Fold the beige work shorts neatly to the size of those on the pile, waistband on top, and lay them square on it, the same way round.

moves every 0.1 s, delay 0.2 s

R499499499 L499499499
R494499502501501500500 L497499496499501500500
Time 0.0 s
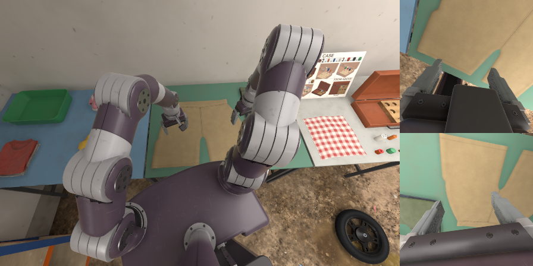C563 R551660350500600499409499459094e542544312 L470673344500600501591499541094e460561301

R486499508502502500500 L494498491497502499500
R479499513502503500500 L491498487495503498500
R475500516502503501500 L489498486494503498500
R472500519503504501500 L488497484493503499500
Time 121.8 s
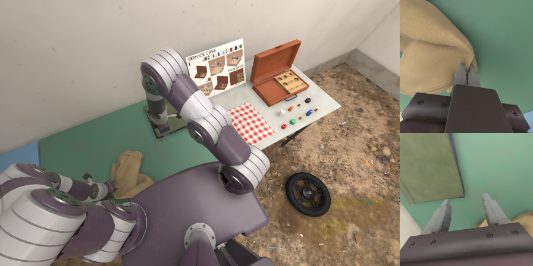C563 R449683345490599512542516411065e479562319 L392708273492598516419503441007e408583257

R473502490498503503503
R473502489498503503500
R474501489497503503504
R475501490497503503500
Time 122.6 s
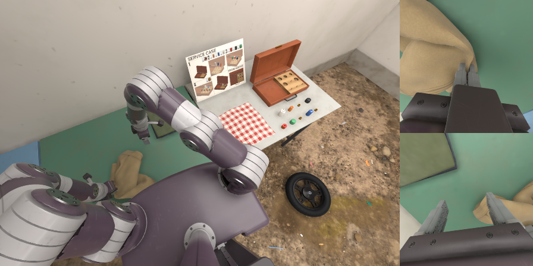C563 R426685337484598507533512406076e470570313 L392708273492598516419503441007e409583257

R486500494499502502500
R493500496
hold
hold
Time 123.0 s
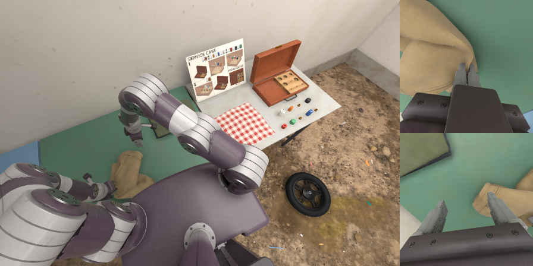C563 R420686334482598506529511405080e468573312 L392708273492598516419503441007e409583257

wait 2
R502499500 L501499500
R504499502 L503499502500501500500 B500501501
R507499503 L505499504 B500503504
R510499505500501500500 L507500506500501500500 B500506506
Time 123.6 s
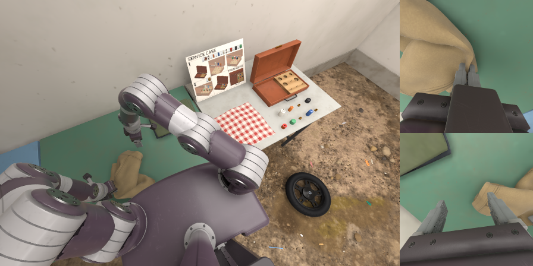C563 R420686335482598506529511405080e468573312 L392708273492598516419503441007e409583258

R512499506500502500500 L509500508500502500500e505500507 B499508507
R514499508500502500500 L510499510e506499509 B499509509
R518499509500502500500 L513499511500503501500e507499511 B499510511
R521499511500503500500 L515499513500503501500e508499512 B500511513
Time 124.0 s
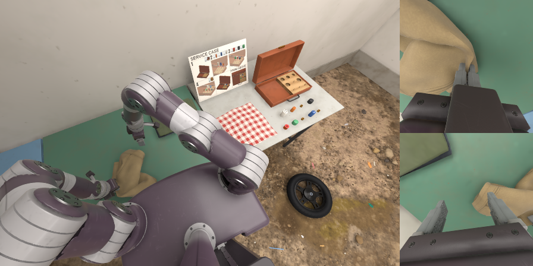C563 R424686337482598506528511405080e469571314 L395708276493598516418503443007e411583260

R522499512500503500500 L517499515500503500500e509500512 B500513514
R523500512500503500500 L517499516500503500500e510500513 B499514515
R525500512500503500500 L518499515500503500500e511500513 B499515515
R526499511500503500500 L520499515500504500500e511500514 B499515516
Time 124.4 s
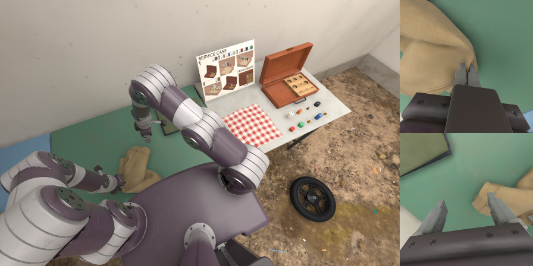C563 R433687342482598506524511403080e473569318 L401709283492598516416502446007e414583265

R527499512500503500500 L521500516500504500500 B499515517
R528499513501504500500 L521500516501504500500 B499516517
R528500512501504500500 L521499516501503499500 B499516516
R526500510500503500500 L520499515500503499500 B499515516
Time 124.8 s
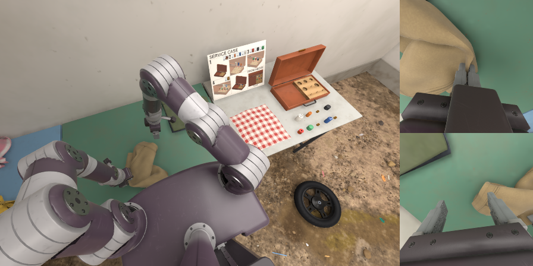C563 R445686349482598508518511402080e480566324 L410708291493598516413502451007e422583271

R525499510500503500500 L519499514500503500500 B499514516
R525500509500503500500 L519499513501503500500 B499514515
R523500508500502500500 L518499512500503500500 B499513513
R521500507500502500500 L515500511500503500500 B499511512
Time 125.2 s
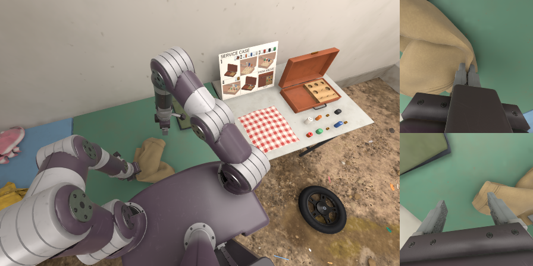C563 R455686354482598509514511402080e485565328 L418708297494599516411502455007e428583274

R519500506500502500500 L514500509 B499510510
R516499505500502500500 L512499507500502500500 B499508509
R512499502 L510499505500502500500 B500506507
R509500501500501500500 L508499503 B500505505
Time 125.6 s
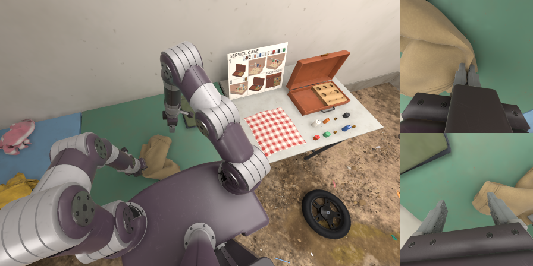C563 R463686357483598509511511401080e490564331 L424708302495599516409502458007e432584277

R506500501 L504499502 B500503503
L502500501500501500500
hold
R502500499 L501499499
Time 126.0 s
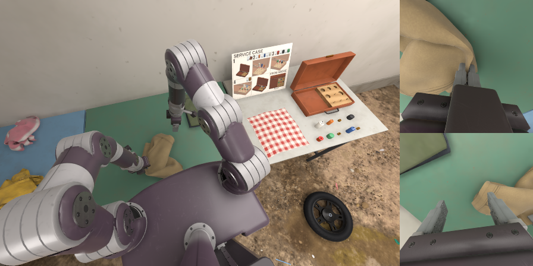C563 R466686358483598509509511401080e492564332 L426708304495599517409503459007e434584278

hold
hold
R500499499500499500508
R498501498500497499500
